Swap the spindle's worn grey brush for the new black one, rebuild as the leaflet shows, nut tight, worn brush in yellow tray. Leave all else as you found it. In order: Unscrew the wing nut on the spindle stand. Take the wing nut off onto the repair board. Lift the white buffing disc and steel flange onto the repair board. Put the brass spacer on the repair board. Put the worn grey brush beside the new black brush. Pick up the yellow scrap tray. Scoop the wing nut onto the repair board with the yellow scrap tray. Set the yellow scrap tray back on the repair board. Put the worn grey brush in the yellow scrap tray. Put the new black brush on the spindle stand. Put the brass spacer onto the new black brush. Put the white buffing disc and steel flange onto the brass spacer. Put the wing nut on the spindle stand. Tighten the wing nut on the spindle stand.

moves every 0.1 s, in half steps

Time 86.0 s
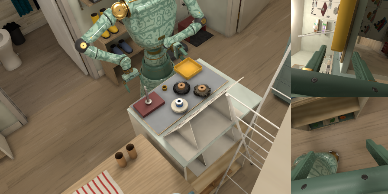C550 R429837554520594472419499441110e362739565 L520800570549499413500600499056e554790657

L440502456502480500500
L457500469502486500500
L480500484
hold
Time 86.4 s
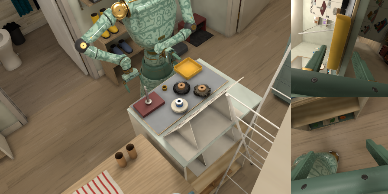C550 R429837554520594472419499441110e362739565 L511800563559500419500600500056e537793650

hold
hold
L507494489
L514488477
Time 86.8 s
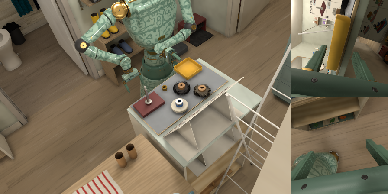C550 R429837554520594472419500441110e362739565 L511800562558500419500600500056e538793649

L519490476
L516496480
L509498489
hold
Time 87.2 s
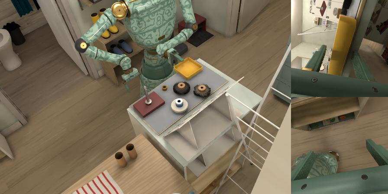C550 R429837554520594472419499441110e362739565 L514799558558500419500600500056e540791646

L500500500
L500500500500500500460
L500500500500500500460
L500500500500500500460
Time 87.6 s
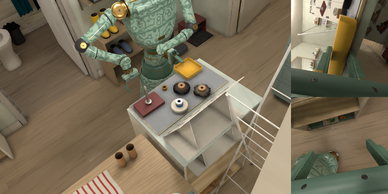C550 R429837554520594472419499441110e362739565 L514798558558500419500600500029e540791646

L500500502500500500490
L500498502500500500490e503496494
L502484502500500500490
L507470507
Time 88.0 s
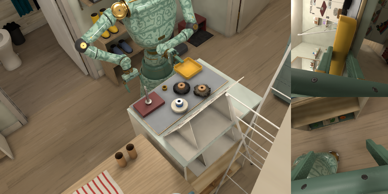C550 R429837554520594472419499441110e362739565 L514797558558500419500600500029e541791646

L524470521
L542480539
L563486557
L575488568
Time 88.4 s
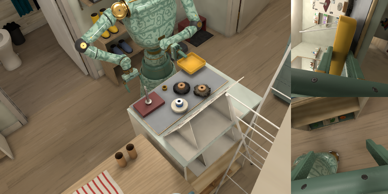C550 R429837554520594472419500441110e362739565 L523793565558501418500600501029e550790652

L581492573
L583494575
L583496575
L583498575
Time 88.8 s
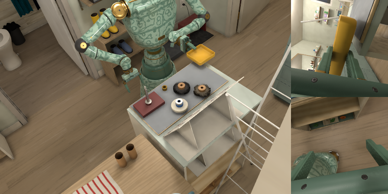C550 R429837554520594472419500441110e362739565 L540792581558501418500600501029e567786669

L581504577e567454575
L576514578500498500500e561450575
L563530573509498507500
L551546570520498516500
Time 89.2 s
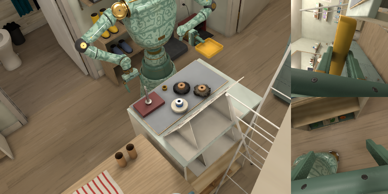C550 R429837554520594472419500441110e362739565 L555795597558504419497600504029e579776685

L541560567528496521500
L535570568530496521500
L531574568530498521500
L529576567530498521500
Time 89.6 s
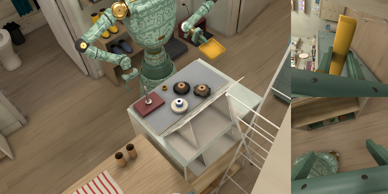C550 R429837554520594472419500441110e362739565 L563809612557530423482595524029e584767697

L524580561532498523500
L517584552532498523500
L508584537530498521500
L501584526530500521500
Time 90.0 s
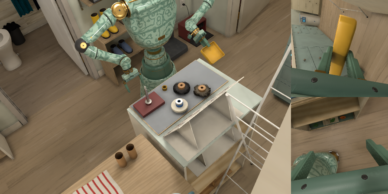C550 R429837554520594472419499441110e362739565 L567827623551555434466583544029e587761701

L494586517530500523500
L490590515532500523500e503510472
L489592513532500523500
L489592511530500523500
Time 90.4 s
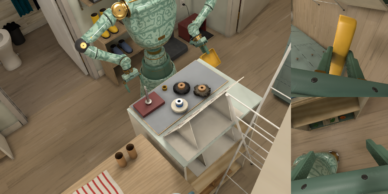C550 R429837554520594472419499441110e362739565 L565846626539577449454564561029e587763695

L489592513530500523500
L489590513530500523500
L489588513530500523500
L489582513528500521500
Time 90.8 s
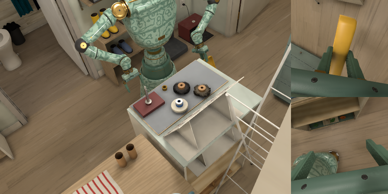C550 R429837554520594472419499441110e362739565 L563867629525591467445541573029e585768687

L491564511522500518500
L493542505517500514500
L498520504
hold
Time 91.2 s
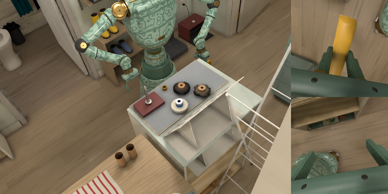C550 R429837554520594472419499441110e362739565 L561877630515597479441526577029e584771681

L500500502
hold
hold
B501494500
B504484500
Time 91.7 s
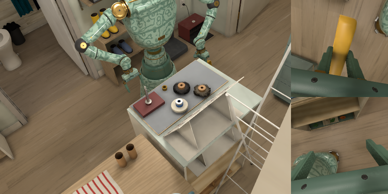C550 R428837554520594472419499441110e361739565 L561877630515597479441526577029e583771680

B507472500
B509462500
B510453500
B512447500
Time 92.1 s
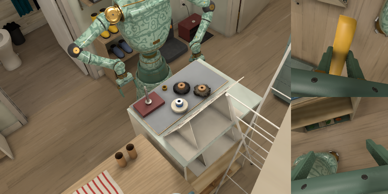C550 R417837542520594472419499441110e350739554 L549877619515597479442526577029e572771669

B513442500
B513440500
B513441500
B513446500
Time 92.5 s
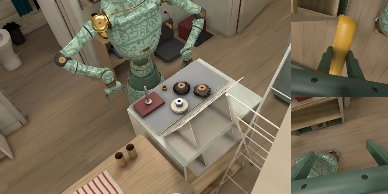C550 R398837525520594472419500441110e332739536 L531877601516597479442526577029e553771652

B511451500
B509459500
B507469500
B505481500
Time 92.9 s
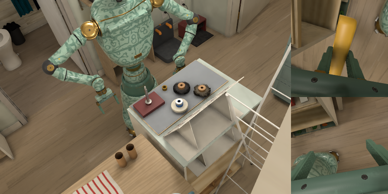C550 R385837512520594472419500441110e319739524 L517877589516597479442526577029e540771639

hold
hold
hold
hold
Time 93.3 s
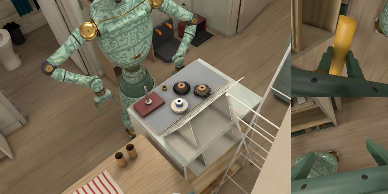C550 R384837511520594472419499441110e317739522 L517877588516597479441526577029e539771638

hold
hold
hold
R500502500 L500502500
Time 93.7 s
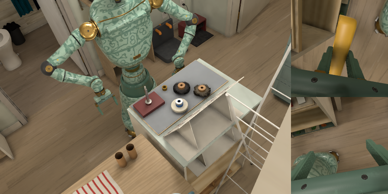C550 R384837511520594472419499441110e317739522 L517877588516597479441526577029e539771638

R500510500e500510500 L500508500e502508498
R500518502e498522502 L498518502e504518496
R500528502e498530500 L500528502e507528495
R500536500e500536498 L500536502e507536495
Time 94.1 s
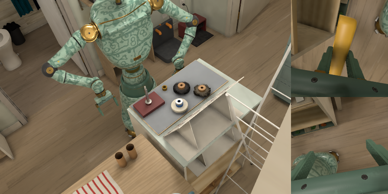C550 R384841511520594472419500441110e317743522 L516881588516597479442526577029e540775637

R500544500e500544496 L500544500e505542492
R498552500e502548496 L500552500e503548490
R498552500e503548494 L500552500502500500500e503548492
R500546500502500500500e503544494 L500546502e505546494
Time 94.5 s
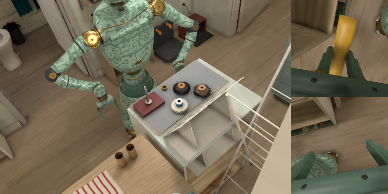C550 R384852511520594472419499441110e318753521 L516892588516597480442526577029e540785635

R500540500e503542494 L498540502e506542497
R500540500e503540494 L500540502e506542497
R500540502e503540494 L500538500e508540497
R500542502e503540492 L500540500e508542497
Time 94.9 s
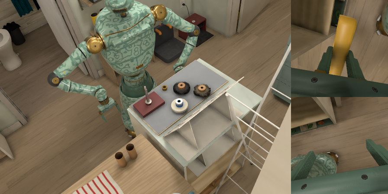C550 R384861511520594473419500441110e318762520 L516901588515597480441525577029e542794634

R500542500e503542492 L498544500e506544497
R500540500e503540492 L500542500e506544497
R498542500e503540492 L500542500e506542497
R500542500e503540490 L500540500e508542497
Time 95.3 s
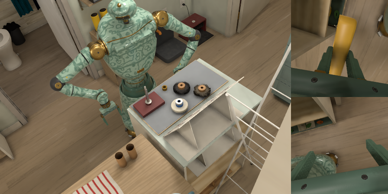C550 R384870511520594473419500441110e319770519 L516910588515597480442525577029e543803633

R500542500e505542490 L500540500e509544495
R500544500e505542490 L500542500e509544495
R500540502e505540490 L500542502e508544497
R500542502e505542490 L500544502e506546497
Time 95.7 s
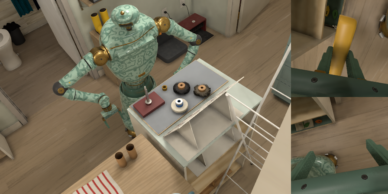C550 R384879511520594473419500441110e320779516 L516919588515597480442525577029e545813632

R500544500e505542490 L500544500e506546497
R500542500e505540488 L500542500e506544497
R500542500e505540488 L500540500e506544497
R500542500e505540488 L500540500e506544497
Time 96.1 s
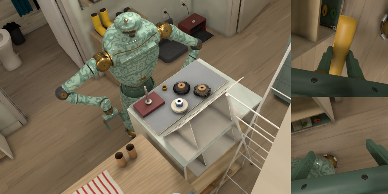C550 R384888511520594473419500441110e321788514 L516928588515597480441525577029e546823631

R500540500e505538488 L500540500e508544497
R500540500e505538488 L500540500e508544497
R498542500e505540488 L500542500e507544495
R500538498498500500500e505536488 L500538498e508542497
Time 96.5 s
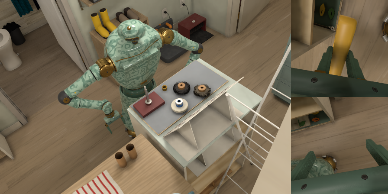C550 R384897511520594473419500441110e322796512 L516937588515597480441525577029e548832631

R500530500e505530486 L500528498498500500500e510538499
R500520500e503522488 L500520500e510528501
R500510500 L500510498e504516500
hold
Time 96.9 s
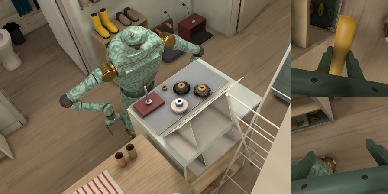C550 R384902511520594472419500441110e323801509 L516942587515597479441526577029e550838630

hold
hold
hold
hold
R500504502 L500504502
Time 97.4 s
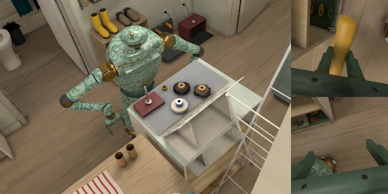C550 R384902511520594472419500441110e323801510 L516942588515597479441526577029e549838630

R500516502e502516498 L500516502e500516500
R500534502e505532492 L498532504e502534498
R500548502e507544491 L498548504502500500500e502548496
R500552500500500500500e507548491 L500552502e500550496
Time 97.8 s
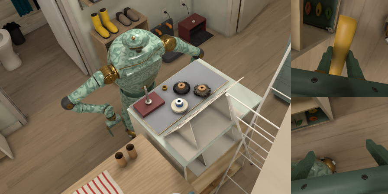C550 R384909511520594472419500441110e324807508 L516949588515597480441525577029e549844630

R500546500e507544491 L500546502e502546496
R500540500e507540489 L500540500e504542496
R500538500e507538487 L500538498e504540498
R500538500e507538489 L502536498e504540500
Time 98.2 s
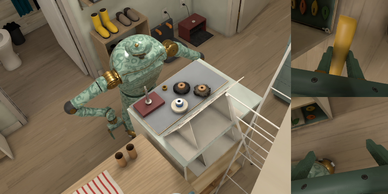C550 R384918511519594473419500441110e325816506 L516958588515597480441525577029e550854629

R500530498e508530485 L502528498498500500500e508536503
R500514498498500500500e505516486 L502514496e508522505
Le502508502
R500498502
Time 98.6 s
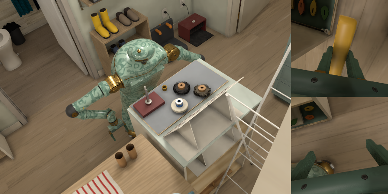C550 R384922511520594472419499441110e326820503 L517962587515597480441525577029e551859630

hold
hold
R517514512505504492500 L488504501496500498500
R538528526510506485500 L474508503494500495500
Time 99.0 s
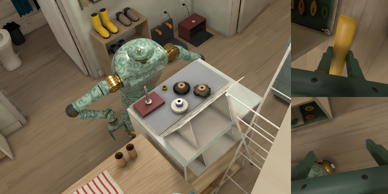C550 R385923512521594473418501442110e326822505 L516962587516596479441527577029e550859630

R556544540514510477500 L459514504493500493500
R569552549517514472500 L453518503493502493500
R577556552519516470500 L457516504492502495500
R577556552519514470500 L472510503494494497500
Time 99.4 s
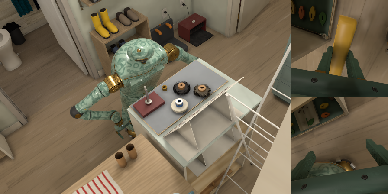C550 R399934521536591481416523452110e327837514 L507966588520594473443533575029e543866631

R577558552519514468500 L486506503489458509500
R577558554519514468500 L494502501482422522500
R577556554521514470500 L500498502479404530500
R577556552521514470500 L500498500477402530500
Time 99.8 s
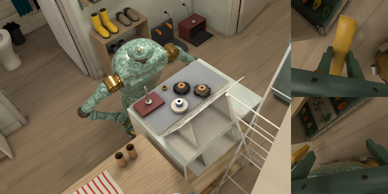C550 R416947533554583489419548466110e332854526 L505966588521594473412530536029e538867636

R577554550519516468500 L500500500477402528500
R577554550519516468500 L500500502477402528500
R575554550519514470500 L500498502477400530500
R570552547517514472500 L500498500479400530500
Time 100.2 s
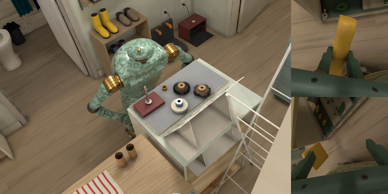C550 R433959544571570493430570483110e344868548 L505966588521594473408509463029e531867643

R552542540514512477500 L500500500479402528500
R533528528509508487500 L500500500477402528500
R517514512505504494500 L500498500477402528500
R506504505 L500498500477400530500
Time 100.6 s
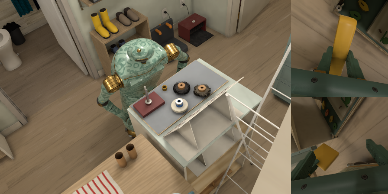C550 R441965550579561493438578494110e356873564 L505966588521594473458484411029e521867650

R500500500500500500500 L498498502479400530500
L498500502479402528500e441500522
L500498500477402528500
R500500500 L502500500477408526500
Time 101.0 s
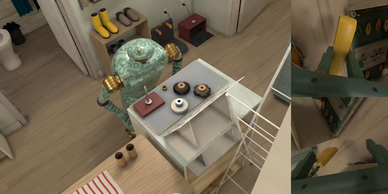C550 R441965550579561493438578494110e356873564 L505966588520594473533467411029e509867655

L505510494481442512500
L507524487484480496500
L514538479479498486500
L517546474474500481500
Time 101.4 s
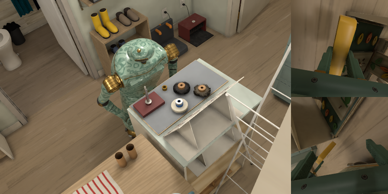C550 R441965550579561493438578494110e357873564 L507971586527590465554456429029e498869653

L515546475474500479500e442530458
L510544479478502482500e467530452
L508538481481502486500e495528453
L506530484485500488500e508524459
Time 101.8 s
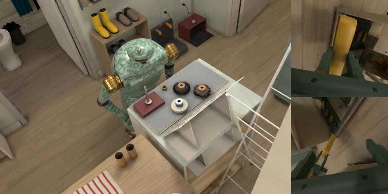C550 R441965550579561493438578494110e357873564 L510981581538578451547438438029e491875644

L503518488491500493500e509518473
Le503508488
L500500498498500500500
L500498500
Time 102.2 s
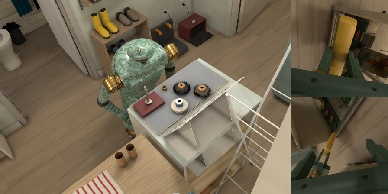C550 R441965550579561493438578494110e356873564 L510983579540575447545434440029e492878640

hold
hold
L514502483
L528506465
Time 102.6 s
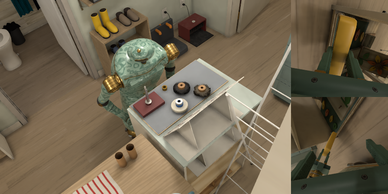C550 R441965550579561493438578494110e356874564 L511984578540575447545433441029e492878639

L539510452
L541510450
L541510450
L537508454
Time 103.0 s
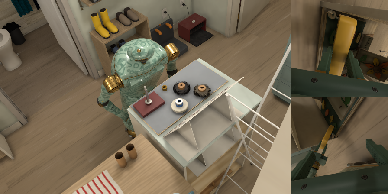C550 R441965550579561493438578494110e356874564 L520986567540575447545433441029e496882631

L523514468
L512520483
L505524494
L502522500
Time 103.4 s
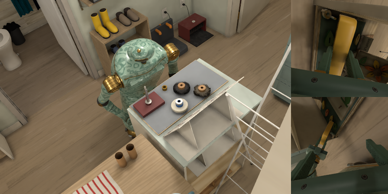C550 R441965550579561493438578494110e356874564 L523990563540575447545433441029e500884623

L500514502
hold
hold
hold
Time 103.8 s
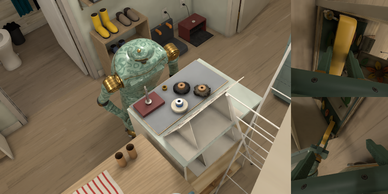C550 R441965550579561493438578494110e356874564 L524992563540575447545433440029e501885621

L498500504
L495504508
L493504507
L492502503
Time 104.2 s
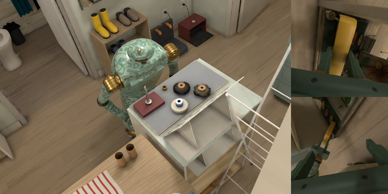C550 R441965550579561493438578494110e356874564 L523993564540574447545433441029e501885620

L490502501
L488502499
L488502497
L488502497
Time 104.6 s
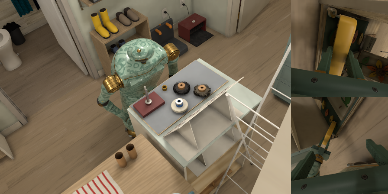C550 R441965550579561493438578494110e356874564 L520993564541574447545433441029e499885620

hold
hold
hold
hold
L496502500
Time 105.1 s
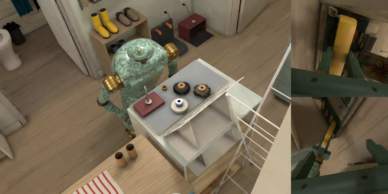C550 R441965550579561493438578494110e356874564 L520993563541574446545433441029e499885619

L492502499
L488502499
L488502499
L488502499
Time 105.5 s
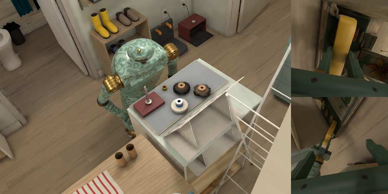C550 R441965550579561493438578494110e356874564 L518993563541574446545433441029e498885619

L490502499
hold
hold
hold
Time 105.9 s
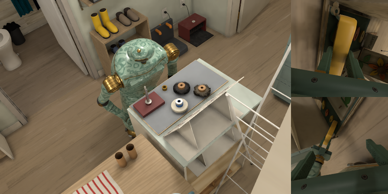C550 R441965550579561493438578494110e356874564 L517993563541574447545433441029e497885619

L494502497
L488502495
L486502495
L488502495
